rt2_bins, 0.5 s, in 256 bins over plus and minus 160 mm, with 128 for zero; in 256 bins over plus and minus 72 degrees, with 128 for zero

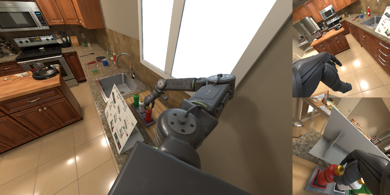R 269 -516 1094, 0 0 -100, 76 64 0, 18, tips 12 18 105, 12 61 105, 5 36 62, -9 33 54, -18 33 48. L 425 346 1254, -9 -24 -97, -94 34 0, 37, tips 12 -5 104, 13 -73 106, 5 -37 62, -9 -34 55, -18 -33 50. Base. Head -65 42. Camera 85 -77 1622, 32 -68 -66, -91 -42 0

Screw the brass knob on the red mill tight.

0 128 129 128 128 128 130 198 128 128 128 128 128 128 128 128 128 128 128 128 128 128 130 128 128 128 128 128 128 138 128 128 128 128 128 128 128 128 128 128 128 128 128 128 128 128 128 128 128 128
